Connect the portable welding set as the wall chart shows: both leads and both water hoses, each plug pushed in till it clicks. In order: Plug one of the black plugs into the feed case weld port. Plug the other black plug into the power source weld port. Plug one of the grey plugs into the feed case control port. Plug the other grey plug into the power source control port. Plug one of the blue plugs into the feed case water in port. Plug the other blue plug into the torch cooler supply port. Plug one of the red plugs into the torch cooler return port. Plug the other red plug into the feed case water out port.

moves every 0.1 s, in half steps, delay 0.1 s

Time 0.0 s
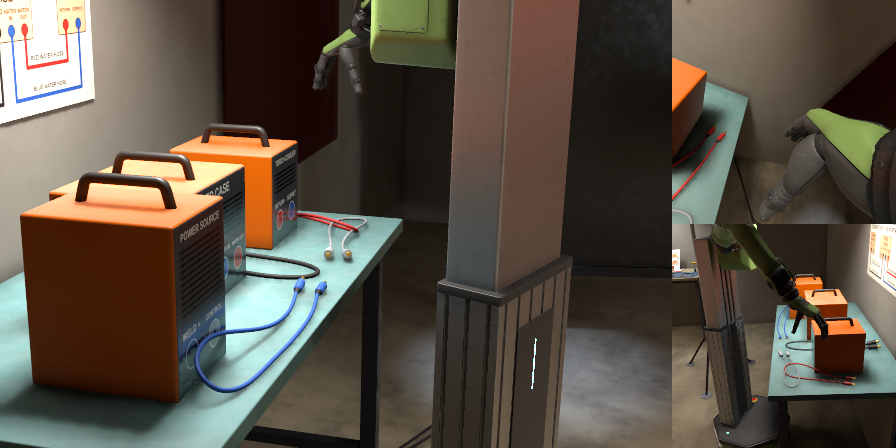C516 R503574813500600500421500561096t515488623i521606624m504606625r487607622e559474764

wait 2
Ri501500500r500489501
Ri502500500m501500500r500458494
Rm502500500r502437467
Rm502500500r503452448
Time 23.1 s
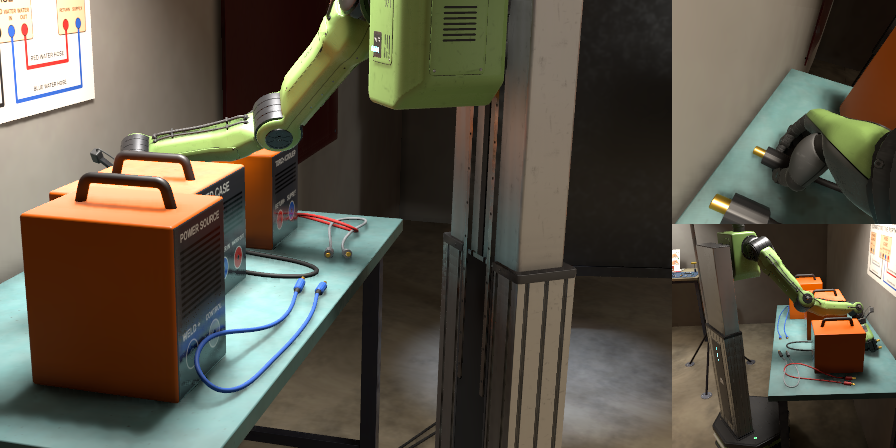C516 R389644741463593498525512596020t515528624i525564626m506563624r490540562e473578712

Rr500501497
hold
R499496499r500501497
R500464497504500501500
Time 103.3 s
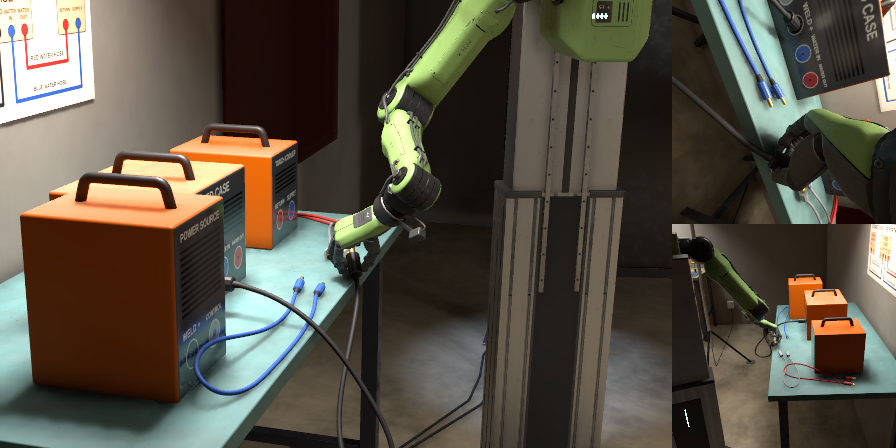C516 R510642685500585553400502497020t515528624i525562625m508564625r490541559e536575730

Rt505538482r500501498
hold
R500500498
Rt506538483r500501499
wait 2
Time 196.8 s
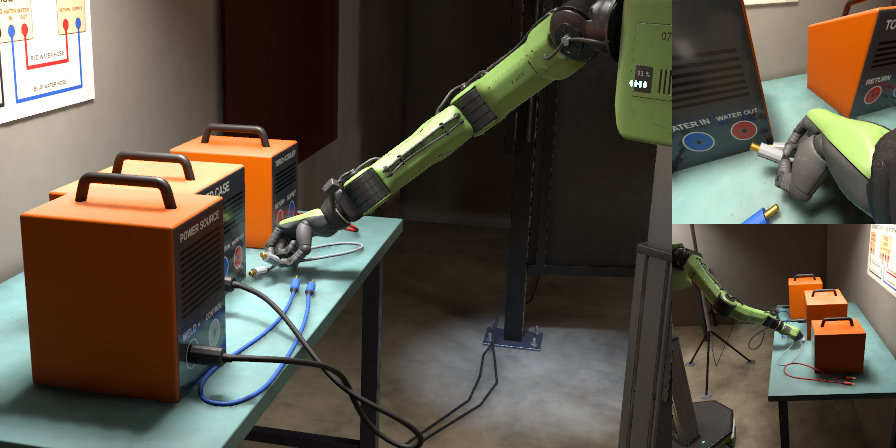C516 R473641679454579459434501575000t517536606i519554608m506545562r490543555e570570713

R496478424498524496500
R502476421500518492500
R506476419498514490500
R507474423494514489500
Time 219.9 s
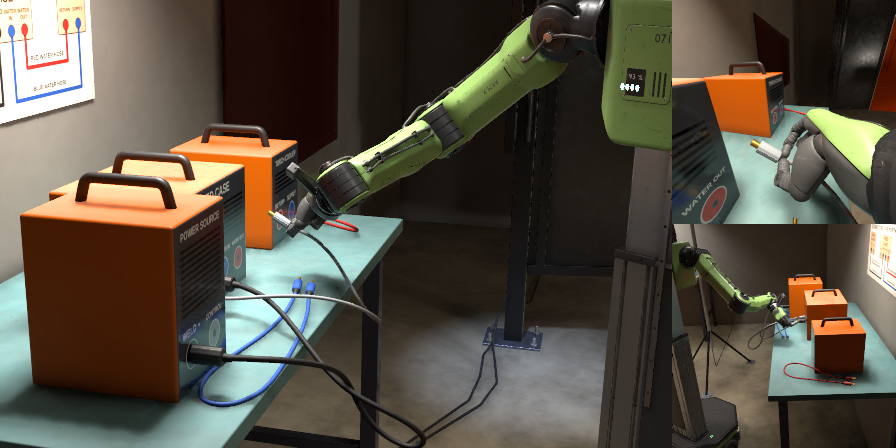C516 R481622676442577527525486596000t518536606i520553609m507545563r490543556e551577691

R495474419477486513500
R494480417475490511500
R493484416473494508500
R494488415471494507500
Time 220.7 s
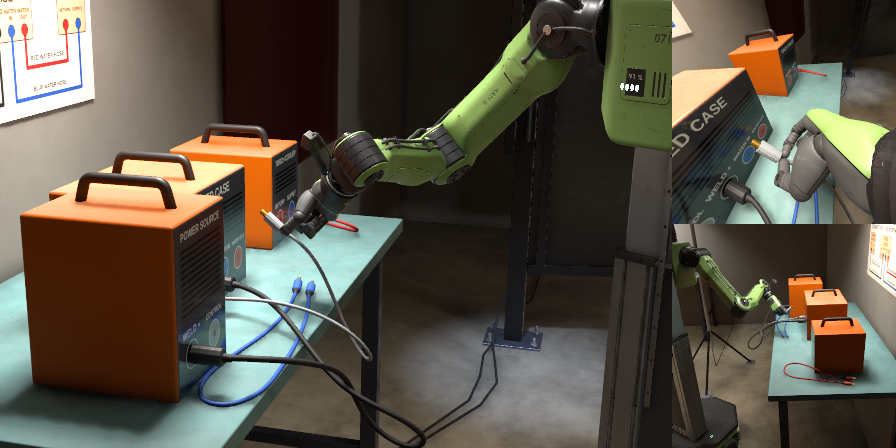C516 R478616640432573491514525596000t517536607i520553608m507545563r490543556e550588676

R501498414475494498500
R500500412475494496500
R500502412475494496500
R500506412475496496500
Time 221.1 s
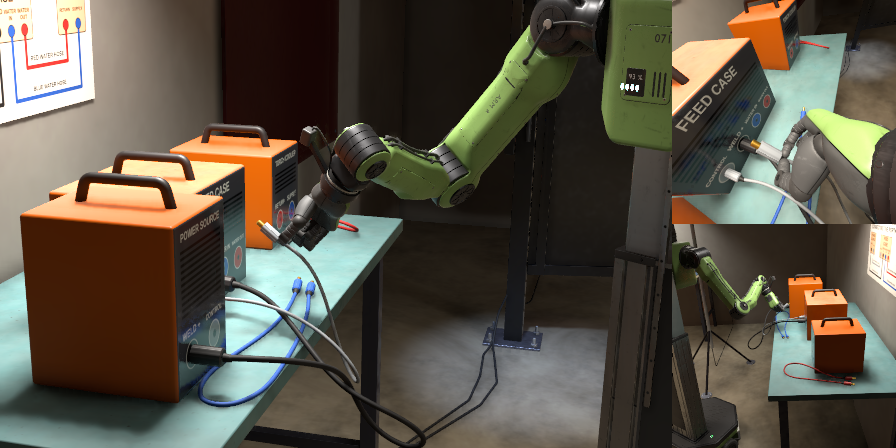C516 R478616624434572477512540591000t517536607i520553608m507545563r490543556e550594666

R500508412475496496500
R501514414476496494500
R501520414476498494500
R501526416478500493500
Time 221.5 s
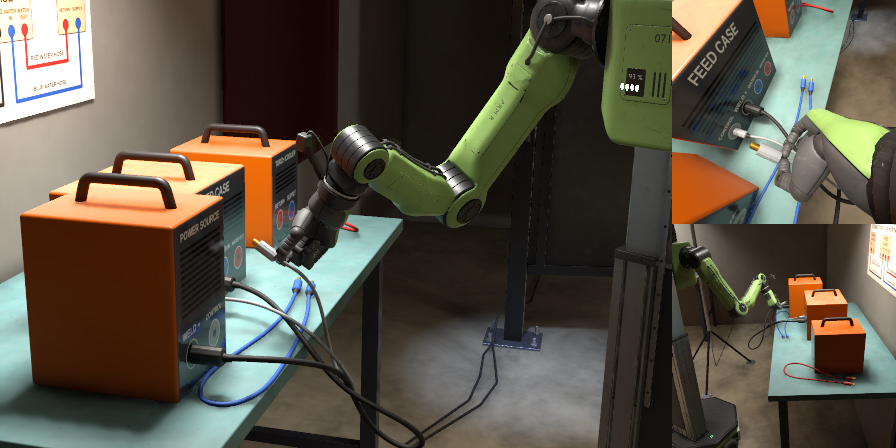C516 R478618605438569463511555583000t517536607i520553608m507545563r490543556e551599652

R500530418479500492500
R498536419481504490500
R494542420481506490500
R489548424482510489500
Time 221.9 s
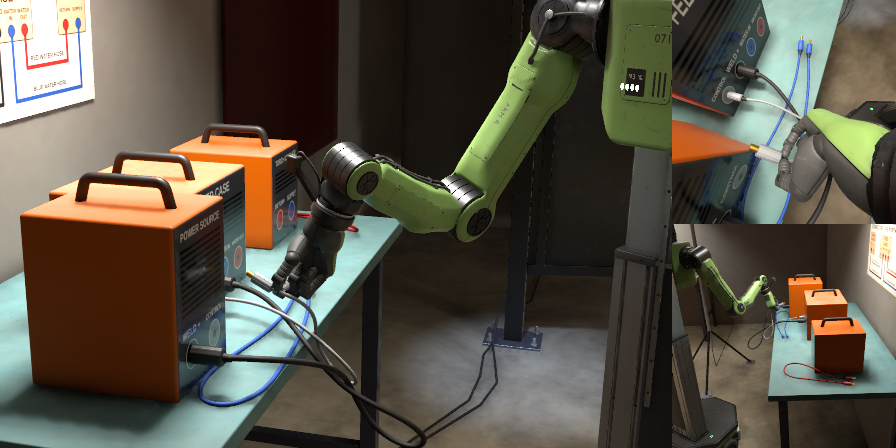C516 R478625588441567454517566574000t516536607i520553608m507545563r490543556e552601637

R485550431487512488500
R485546447491512489500
R488536465493510492500
R495520486496508495500
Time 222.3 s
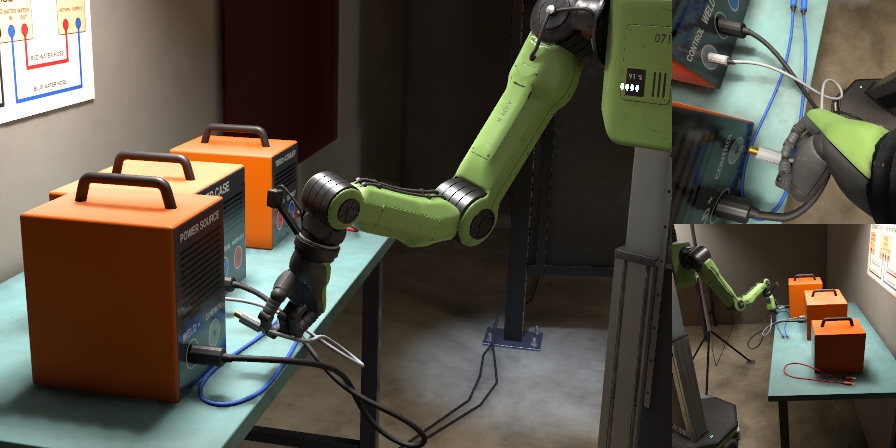C516 R475635575442567453528570566000t516536607i520553608m507545563r490543556e551600625

R500504494
hold
hold
hold
hold
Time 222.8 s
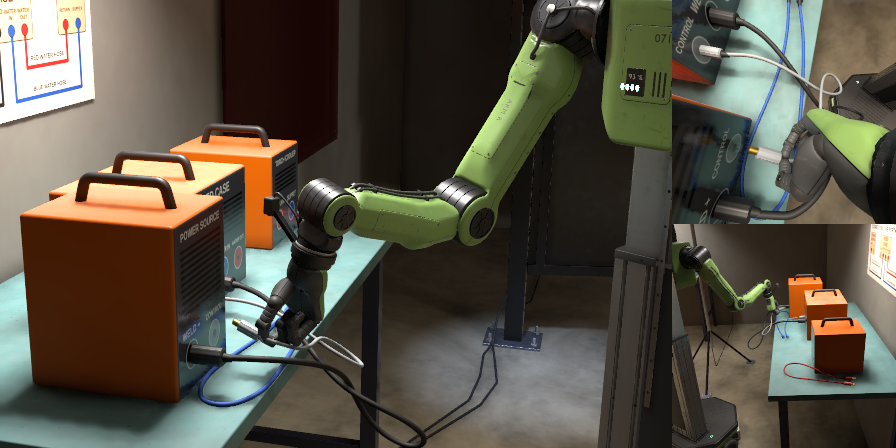C516 R474636573442567454530570564000t516536607i520553608m507545563r490543556e551599622

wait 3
R490510495502504496500
R481520493503510492500
R472520493503512492500
R472516495503510492500
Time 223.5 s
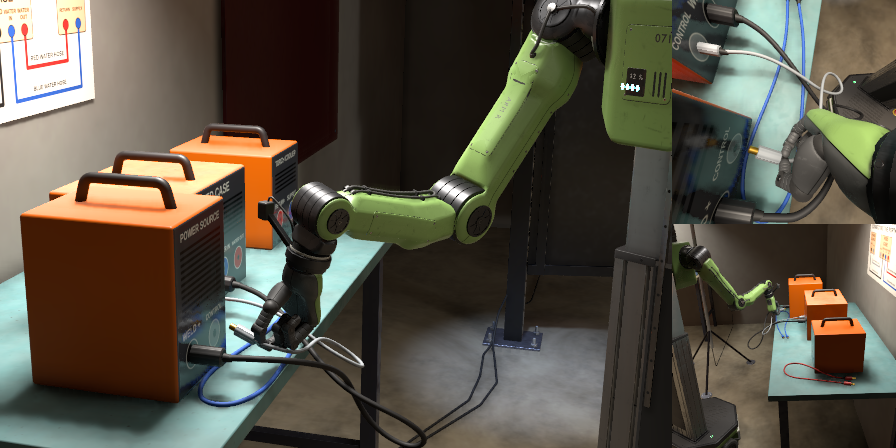C516 R472638573443569456534569564000t516536607i520553608m507545563r490543556e548597620

R482506500502508496500
hold
hold
hold
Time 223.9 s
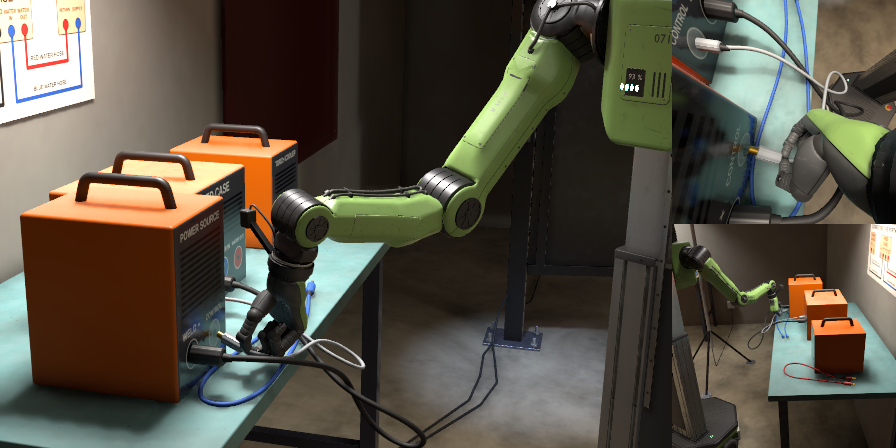C516 R468640573443572460540567563000t516536607i520553608m507545563r490543556e545593617

hold
R496502498
R493502501502500499500
R491500502
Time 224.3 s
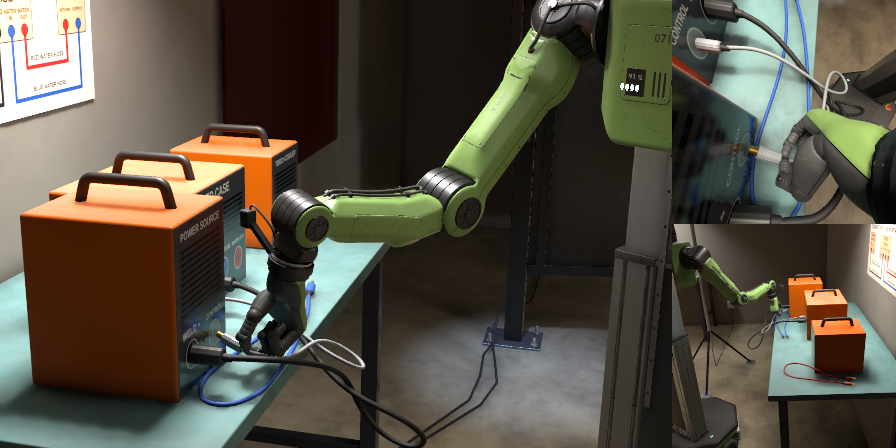C516 R468641573443572460540566563000t516536607i520553608m507545563r490543556e544593617

R491498502
R493496501
R496498501
R497498503500500500500
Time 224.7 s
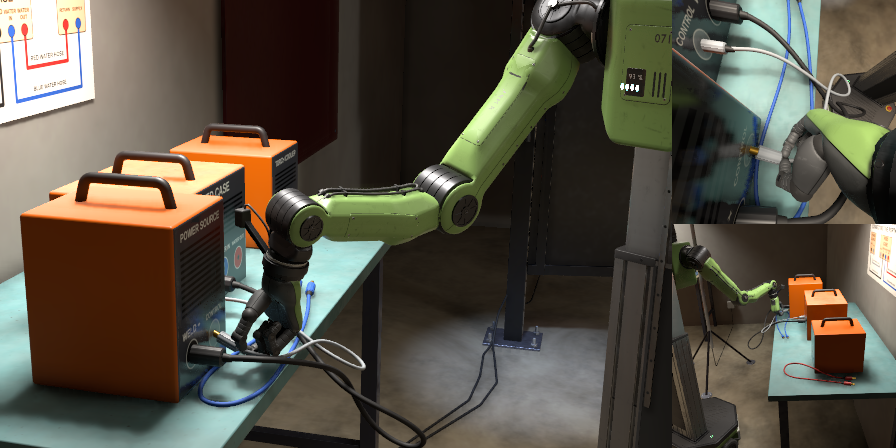C516 R467640573443573461540566564000t516536607i520553608m507545563r490543556e543592616

hold
hold
hold
R497494503
R498490507500502500500
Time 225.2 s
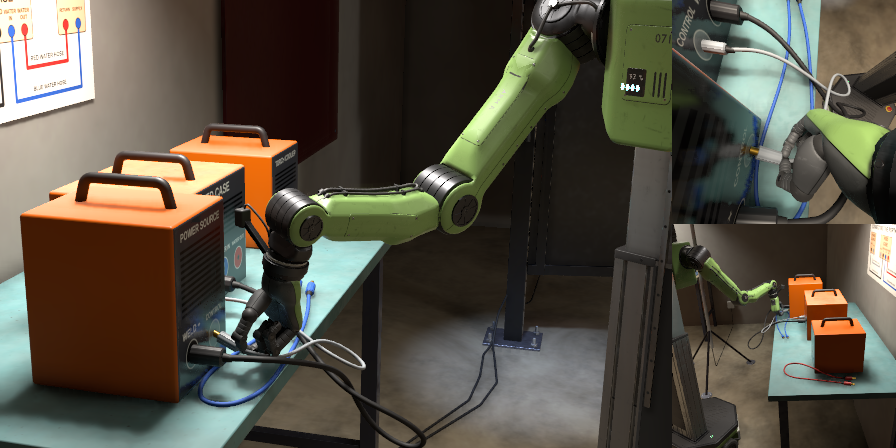C516 R467640573443573461540565564000t515536607i520553608m507545563r490543556e543592616

R499488508
R497486508501500502500
R497486508503500500500
R497486508
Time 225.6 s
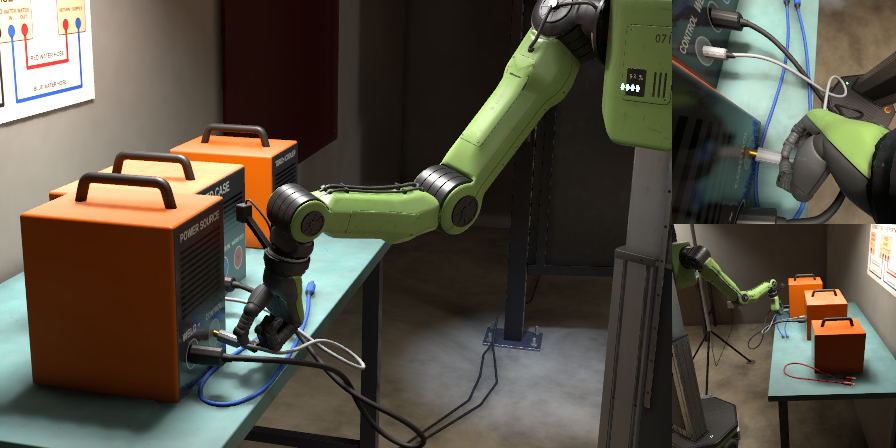C516 R467639574444573462541565565000t515536607i520553608m507545563r490543556e543592617

R495486507
R494490508
R491492508
R489492509
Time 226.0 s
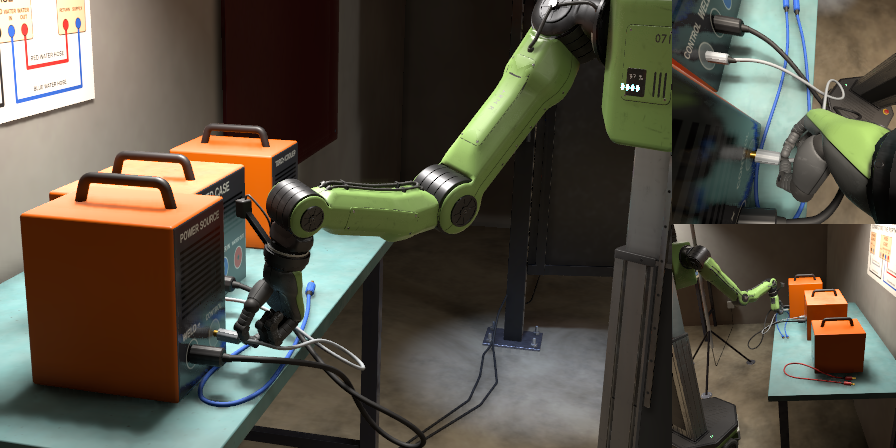C516 R467637575444574463541564565000t515536607i520553608m507545563r490543556e543592617

hold
hold
R491494505
hold
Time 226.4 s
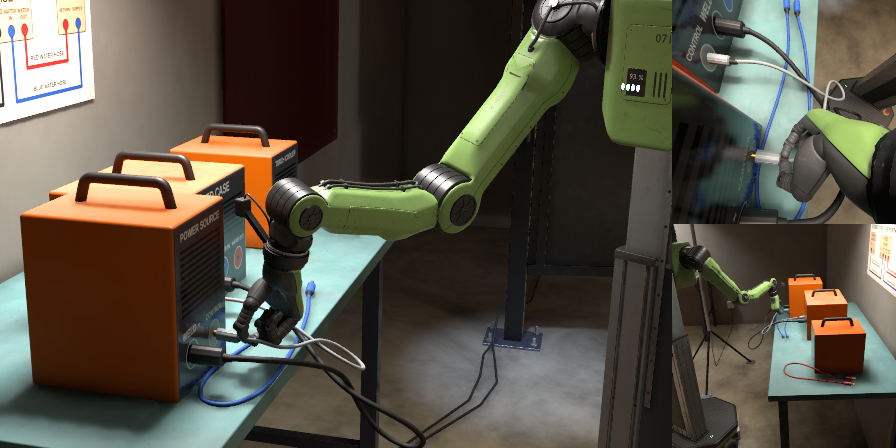C516 R467637576444574463541564565000t515536607i520553608m507545563r490543556e543592617

hold
R487496506501502502500
R481496506
R477494507
R474494510
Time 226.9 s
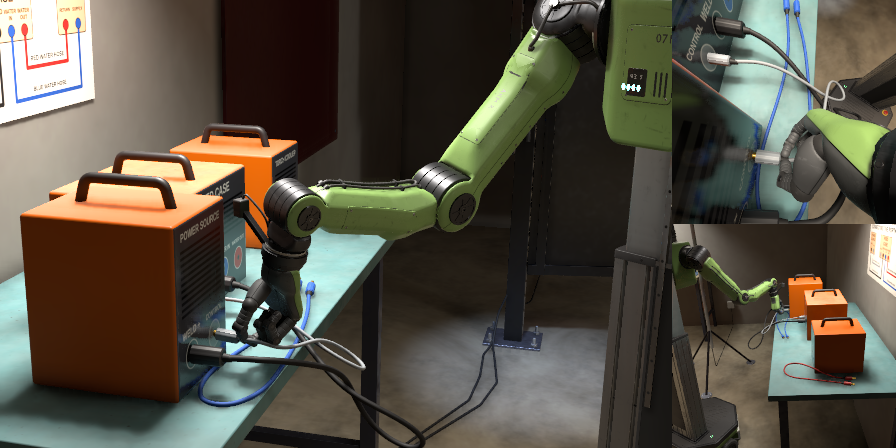C516 R467637576444575464542563566000t515536607i520553608m507545563r490543556e542591617

R474496510
hold
hold
hold
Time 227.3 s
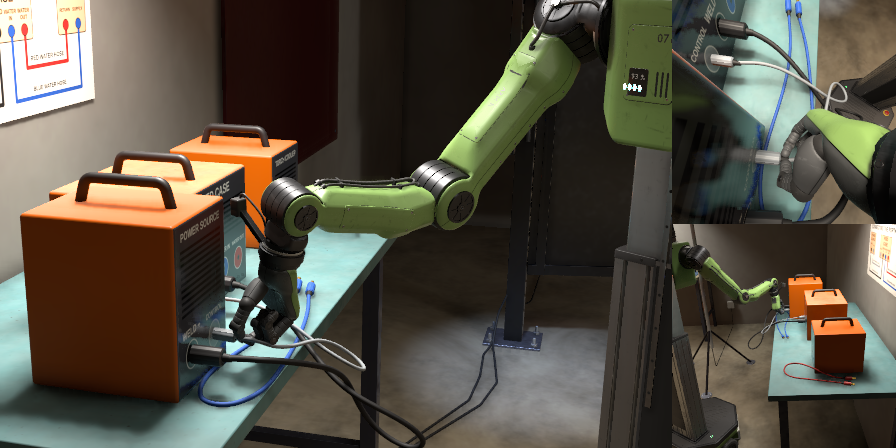C516 R466637576444575464541563566000t515536607i520553608m507545563r490543556e541591617

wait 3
R490496504
R498496501
R504498499498500501500
R509498498498500501500
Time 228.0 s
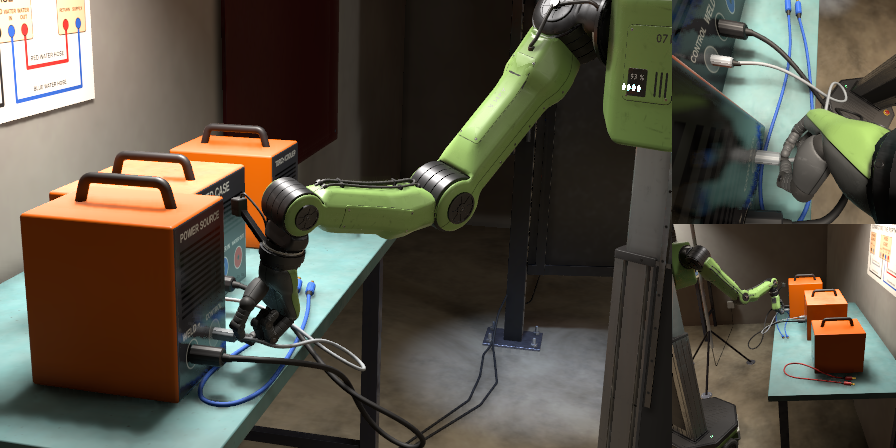C516 R466637576444574464541563565000t515536607i520553608m507545563r490543556e542591617

hold
hold
R507498499
hold
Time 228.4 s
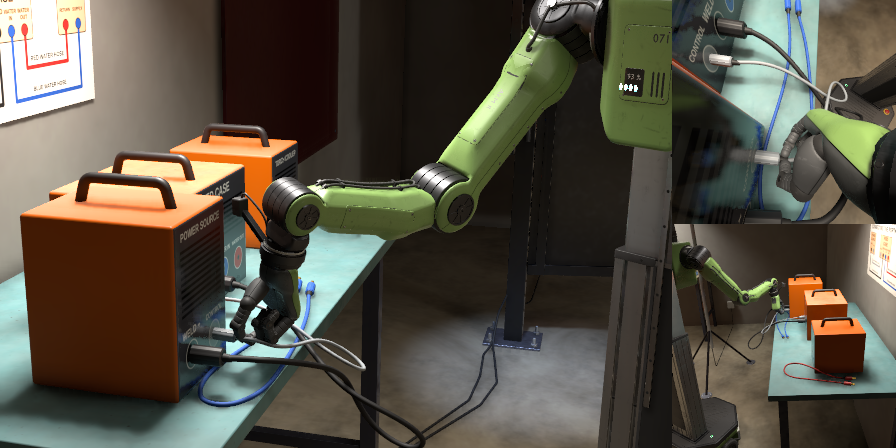C516 R466637576444574463541564565000t515536607i520553608m507545563r490543556e542592617

hold
hold
R504496502
R503496503
hold
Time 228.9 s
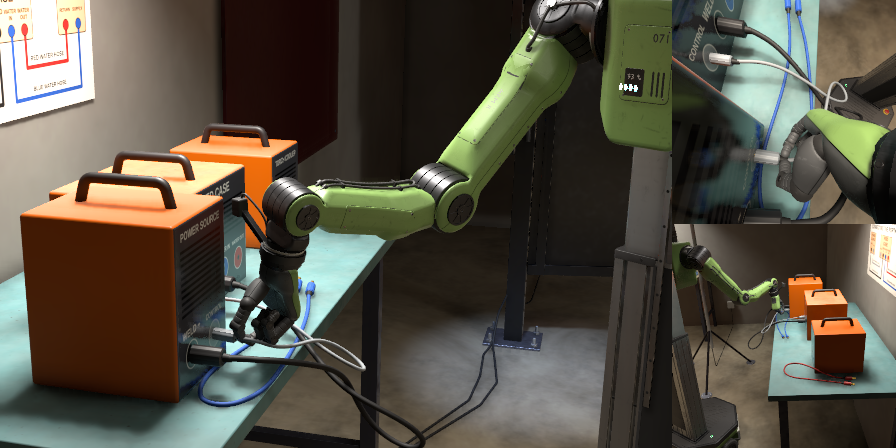C516 R466637576444574463541564565000t515536607i520553608m507545563r490543556e542592617

R503496503
hold
hold
R502498499500500500500
hold
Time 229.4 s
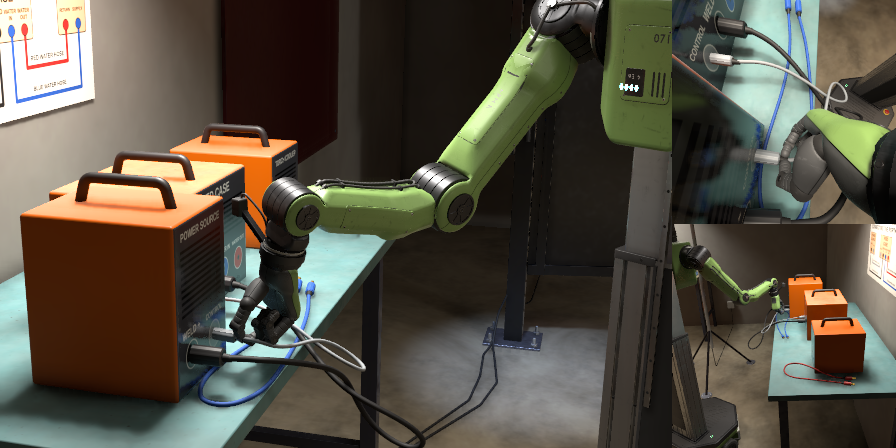C516 R466637576444574463541564565000t515536607i520553608m507545563r490543556e542592617

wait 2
Rt503513492i501488492
Rt503506497i500496496m500499503r500499503
Rt502495499i499509499m500500506r500498508
Rt501490499i498516499m500498508r500499507
Rt501487502i498516500m500499507r500499507
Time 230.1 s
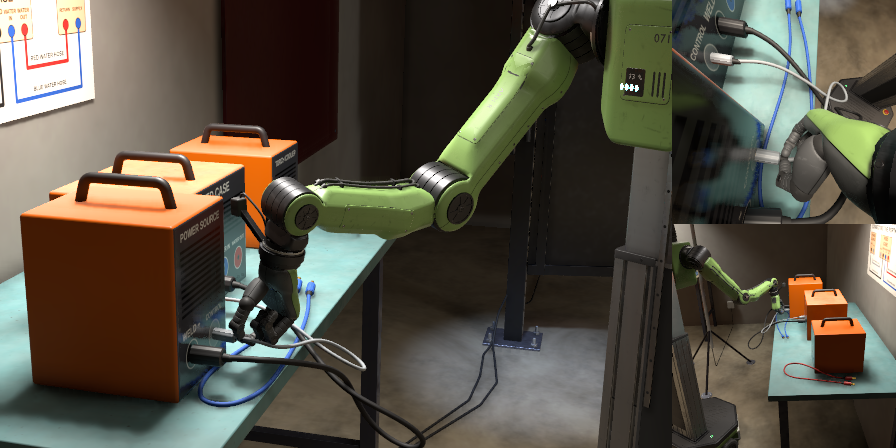C516 R466637575444574463541564565000t516536606i519556608m507544566r490541559e542591616

Rt500492502i498509500m500500505r500500506
Rt500497500i499502500r500500506
hold
Ri500499500
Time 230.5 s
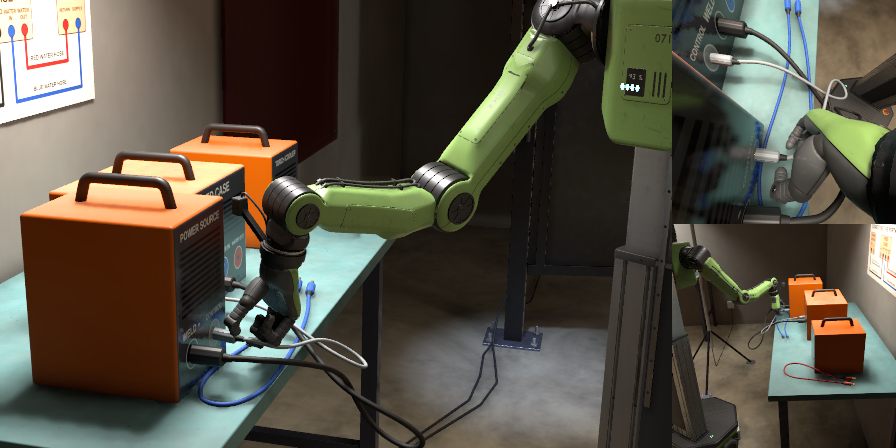C516 R466637575444574463541564565018t517524608i517571607m507543574r490540567e542591616

hold
R507492505r500501500
R526470509500500503500
R545446511r500500499
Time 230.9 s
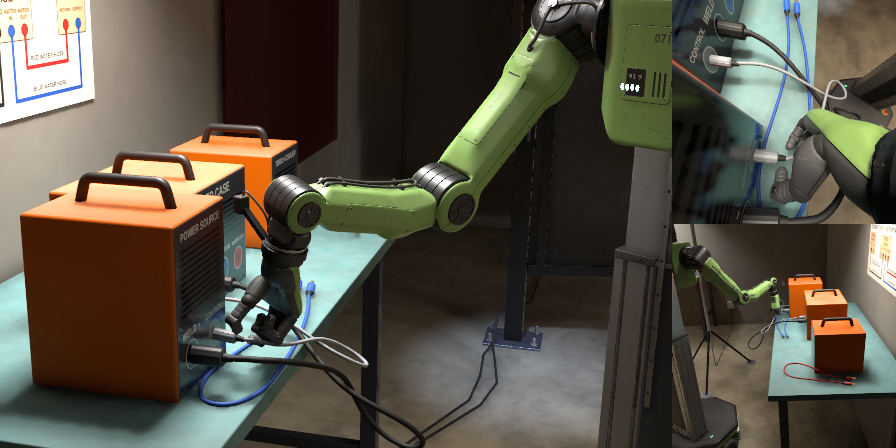C516 R467635576444574463541563565017t517524607i517570607m507543574r490540568e542592617

R553430509500498500500
R546436504r500500498
R524464500
Rr500500499
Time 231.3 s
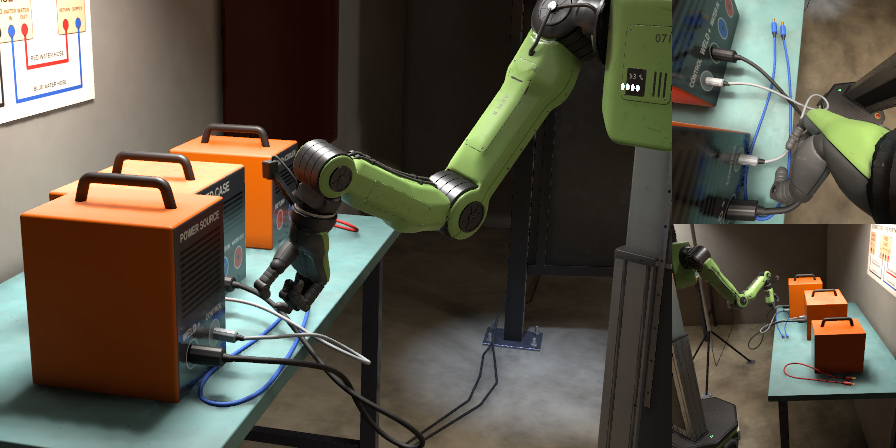C516 R477623578444574463540564566017t517524607i517570607m507543574r490540567e546596620

R499500498
hold
R502494509500498503500t499494500i499507500
R502486533502496511500t498487506i498513506
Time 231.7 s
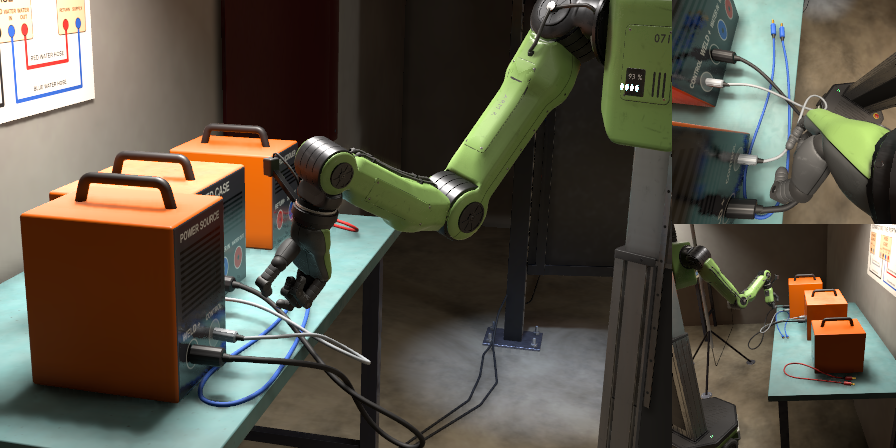C516 R477622578444574463540564566018t517524607i517570607m507543574r490540566e546596620

R503480561505494517500i498511506
R505476584510490520500
R507478598516488521500t499498501
R511482600522488518500
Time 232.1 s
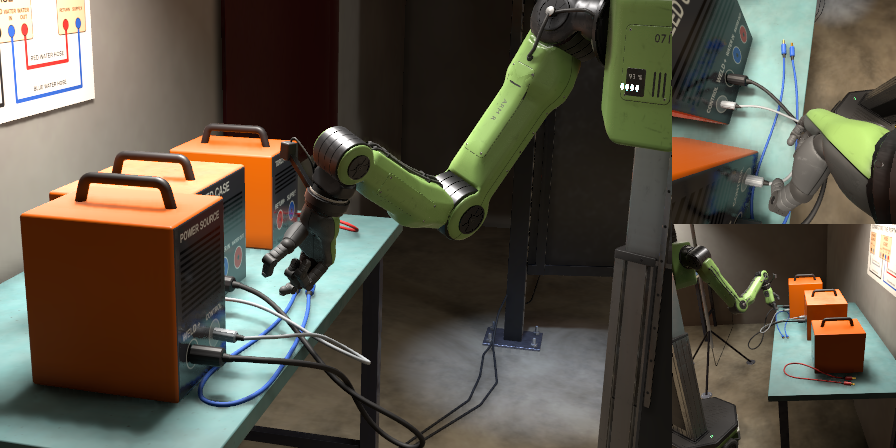C516 R478618591437568463528564571036t515512612i515582613m507543574r490540566e549599632

R513484600525486516500t501500500
R515482602529484515500t501500500
R515484593529484512500
R514486573525486507500
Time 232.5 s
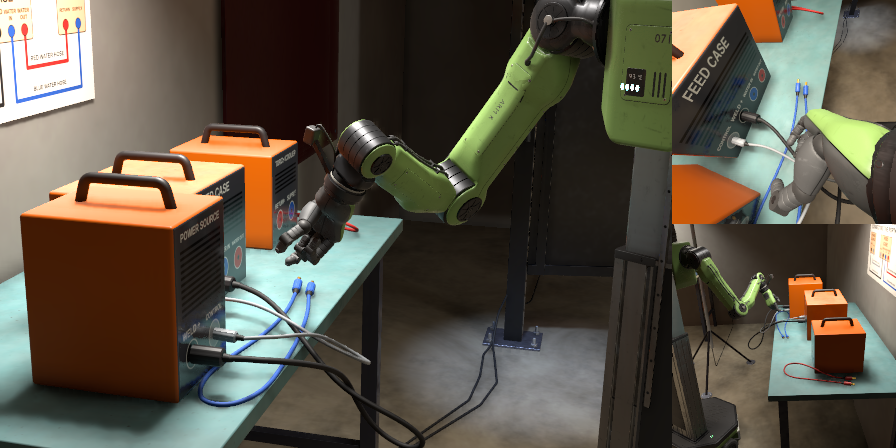C516 R480614613433567469513552584036t515511613i515582613m507543574r490540566e551598654

R508490549518490505500
R503494521
R500498506503500500500
hold
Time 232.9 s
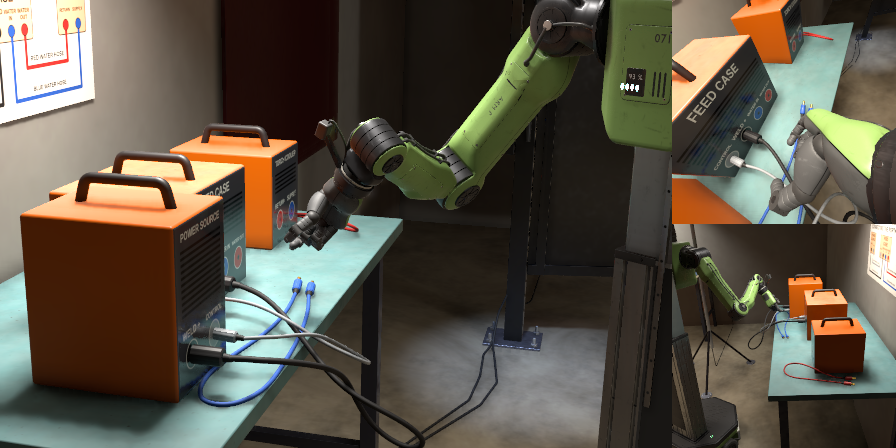C516 R482613621432568472506543590036t515511613i515582613m507543574r490540566e552595667

hold
B500500502
B500500508
B500500518
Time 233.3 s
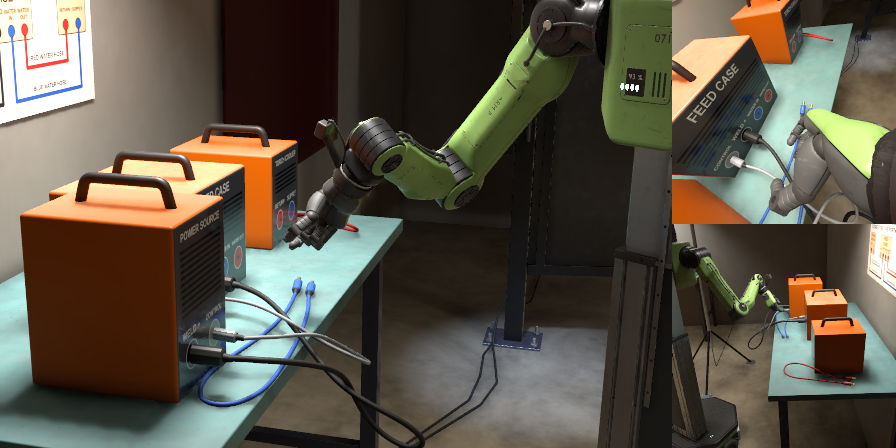C516 R482613621432568472506543590036t515511613i515582613m507543574r490540566e552595667

B500500529
R500500497 B500500539
B500500548
B500500557
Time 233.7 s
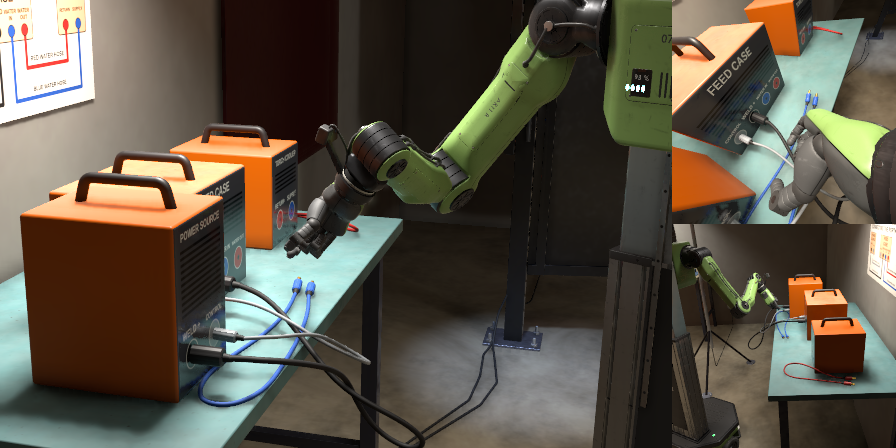C516 R482613607435568466498543590036t515511613i515582613m507543574r490540566e548595660

R500498497 B499500564
B499500570
B499500576
R502500499 B500500580
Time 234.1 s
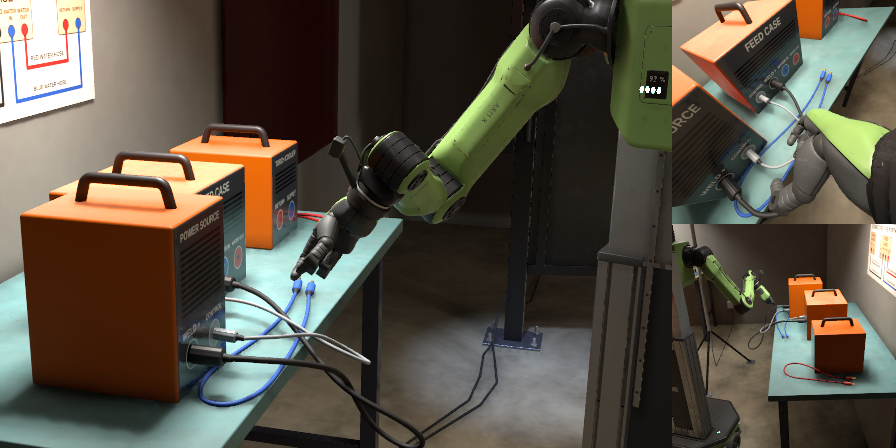C516 R487612578443568454481543588036t515511613i515582613m507543574r490540566e542595643

B499500581
B499500582
B499500583
B499500581
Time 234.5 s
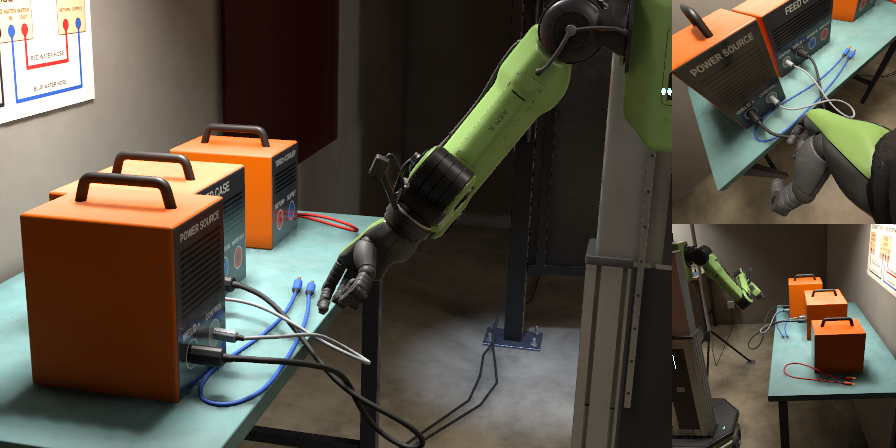C516 R501613543456568442460543581036t515511613i515582613m507543574r490540566e539595621

B499500577
B499500572
B499500567
B499501559
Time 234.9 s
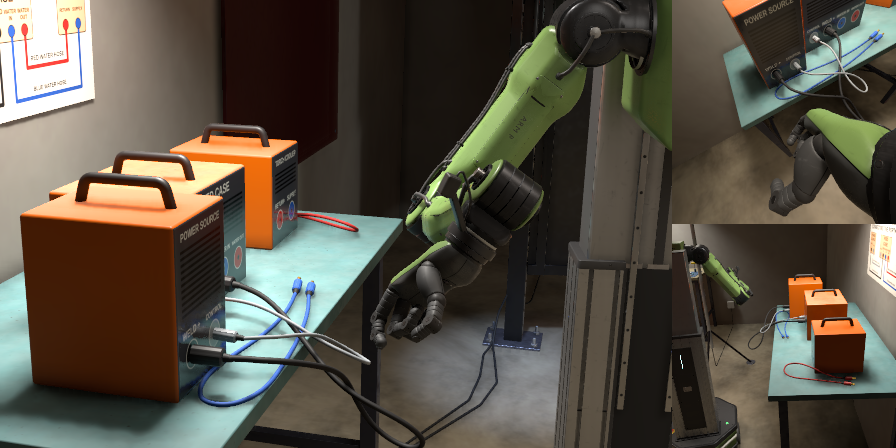C516 R521613516470568434443543570036t515511613i515582613m507543574r490540566e541595599

B499501552
R500500500 B499501542
R500500502 B499501533
B500501522
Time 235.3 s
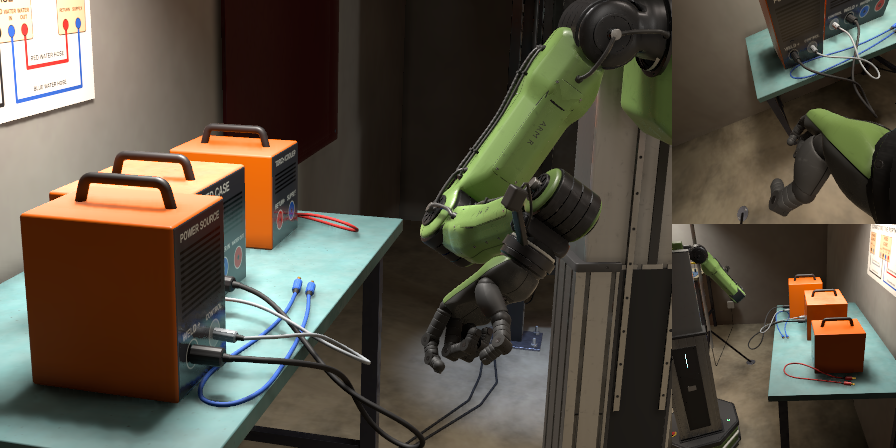C516 R536613501480568430434543561036t515511613i515582613m507543574r490540566e545595585

R500500502 B500501511
B504501502
B514501499
B529501497
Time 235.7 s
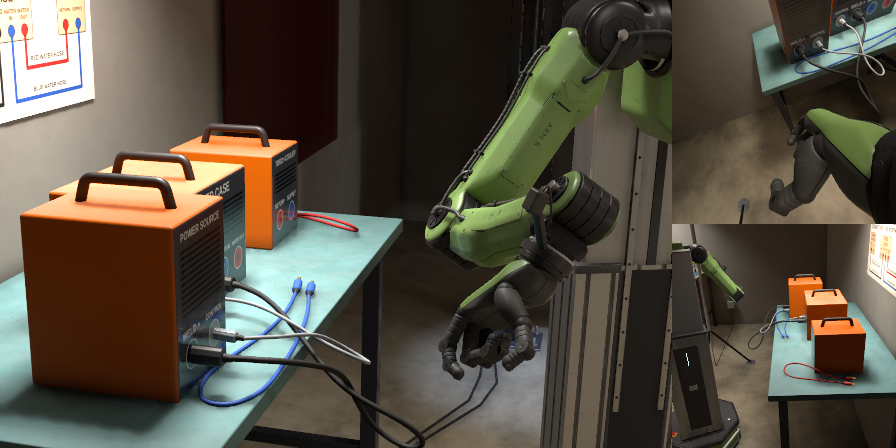C516 R542612495483568429431543558036t515511613i515582613m507543574r490540566e547595578

B542500491
B553499488
B560499490
B562499492
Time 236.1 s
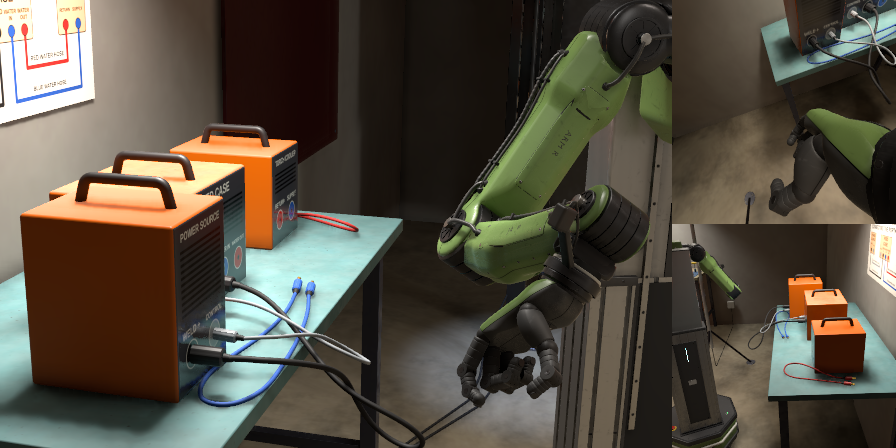C516 R544613477483568429431543558036t515511613i515582613m507543574r490540566e548595564

R500500500 B559498493
B554498493
B545498496
B533498498
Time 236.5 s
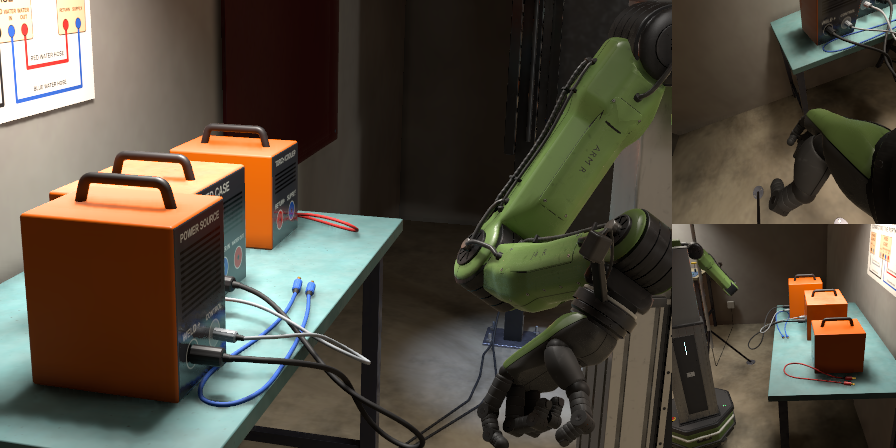C516 R546613454482568429432543559036t515511613i515582613m507543574r490540566e551595540

B519498498
B506498498
B500498494
B499498486
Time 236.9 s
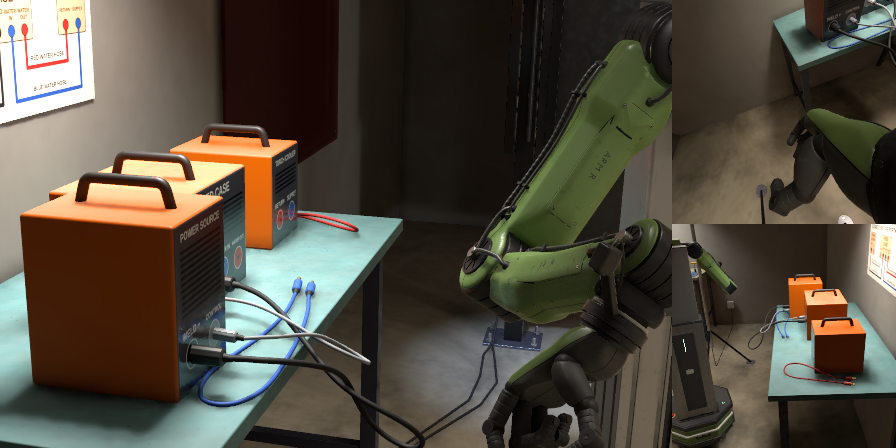C516 R545613448481568430432543560036t515511613i515582613m507543574r490540566e552595531

B500498475
B500498465
R498502500 B500498457
B500498449
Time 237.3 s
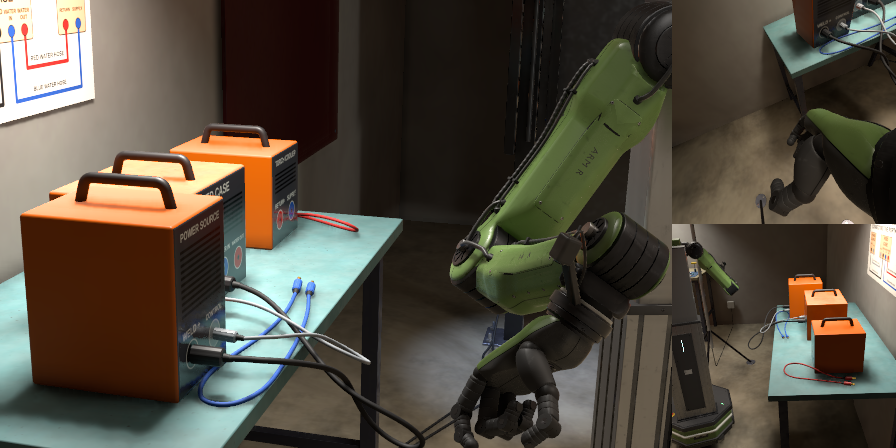C516 R536613456475568431437543565036t515511613i515582613m507543574r490540566e549595537

B500498441
B500498434
B500498429
B500498425
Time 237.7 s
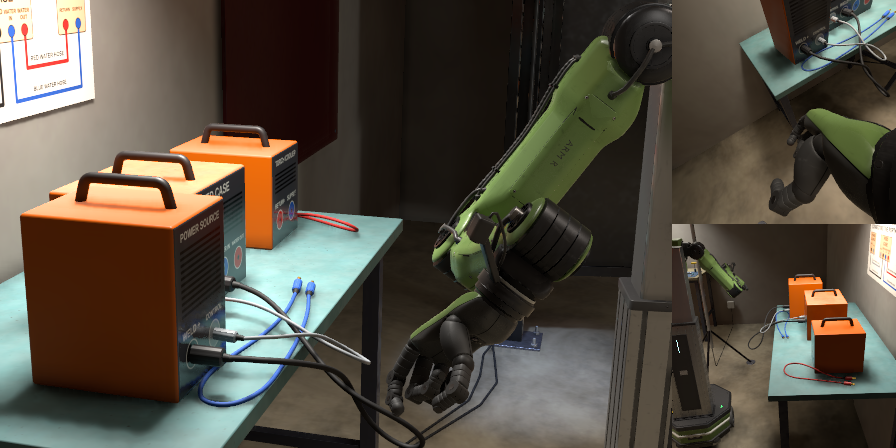C516 R515613480462568438452543577036t515511613i515582613m507543574r490540566e545595558

R500498502 B499498421
B499498418
B499498416
R501500502500502500500 B500498414
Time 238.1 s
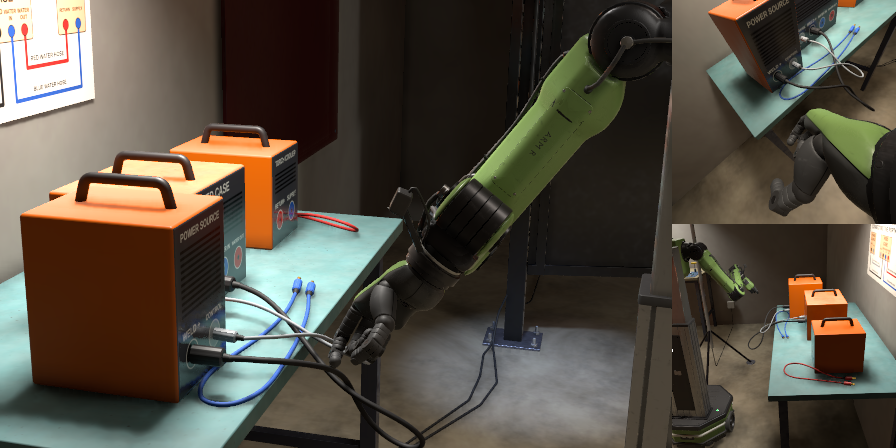C516 R500613508450568447469543585036t515511613i515582613m507543574r490540566e545595575

R500500500 B500498415
R500500500500500500500 B499498418
B499498420
B499498423
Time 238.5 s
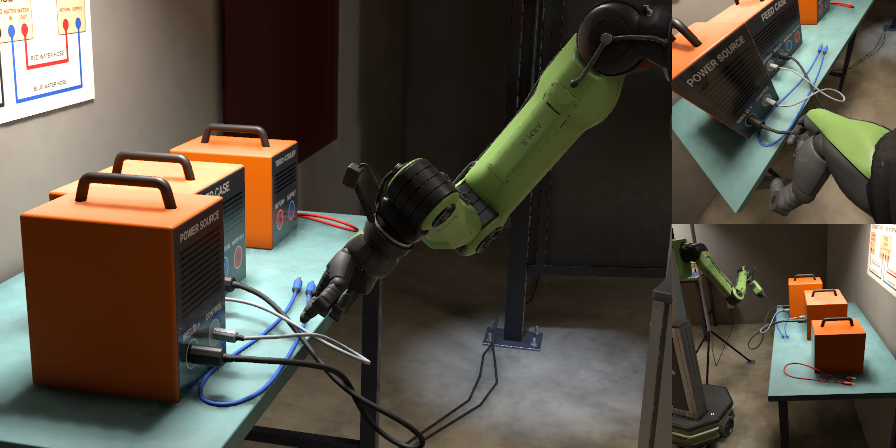C516 R489613548437568463493543590036t515511613i515582613m507543574r490540566e552595603

B499498426
B499498433
B499498439
B499498446
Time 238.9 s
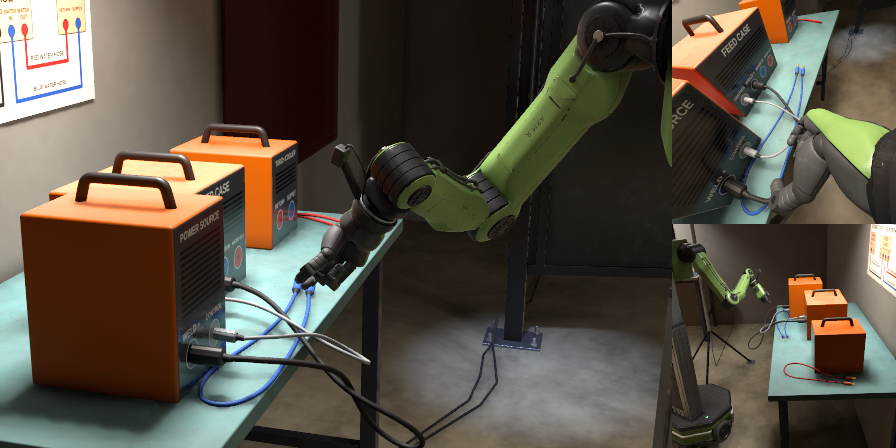C516 R488613576431568475510543590036t515511613i515582613m507543574r490540566e558595617

B499498452
R500498497 B500498461
B500498470
B500498480
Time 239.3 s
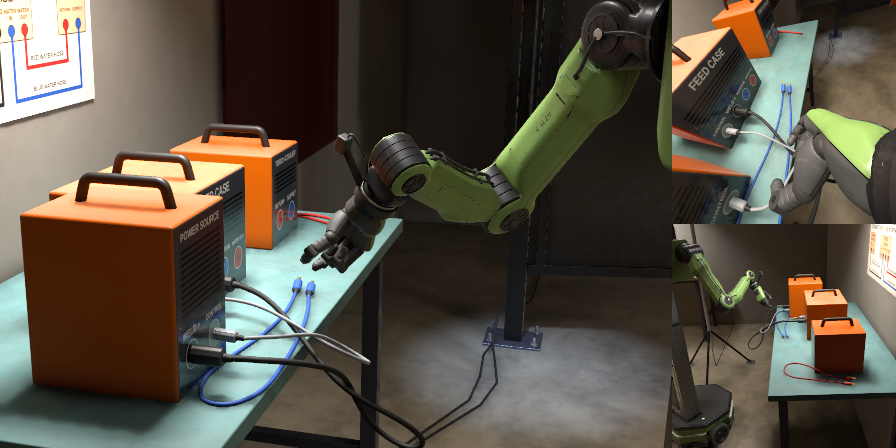C516 R491613596429568484521543588036t515511613i515582613m507543574r490540566e566595628

B499498489
hold
hold
R498500499
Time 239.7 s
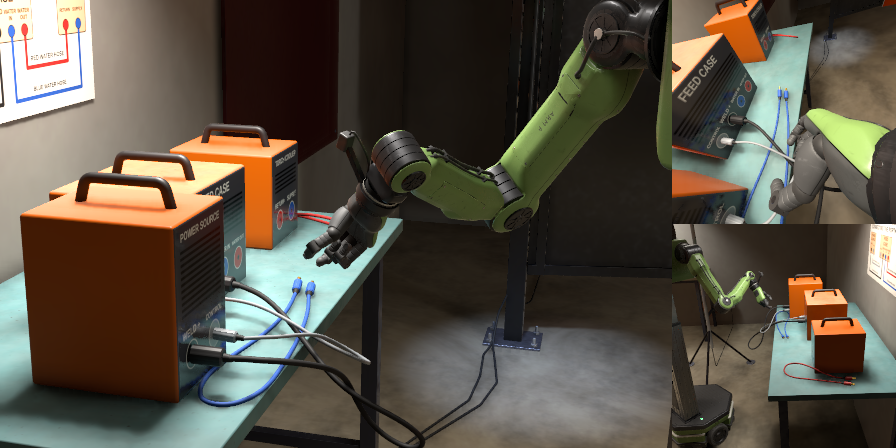C516 R492613600428568486524543587036t515511613i515582613m507543574r490540566e569595631

hold
hold
hold
B500500500
R500508500e500510500
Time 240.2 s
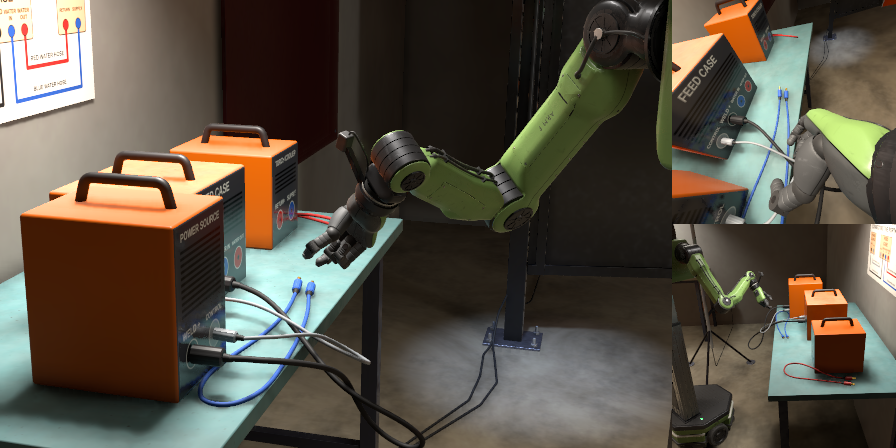C516 R491613600428568486524543587036t515511613i515582613m507543574r490540566e569595630

R500524500e500524500
R500536500e500536500
R500536500e500536500
R501524498e500526500
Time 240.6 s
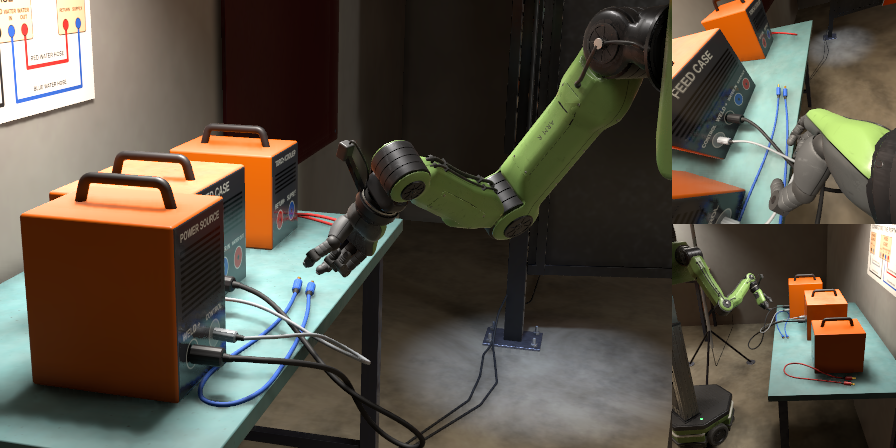C516 R492617600428568486524543587036t515511613i515582613m507543574r490540566e569599631

hold
hold
R500500500
hold
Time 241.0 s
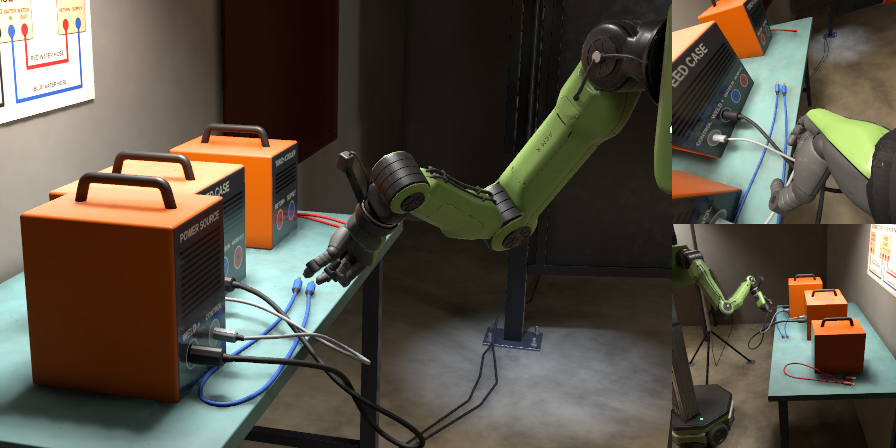C516 R492620600428568486524543587036t515511613i515582613m507543574r490540566e569602631

hold
R484510518504504495500
R466522537510510490500
R453530557514516485500
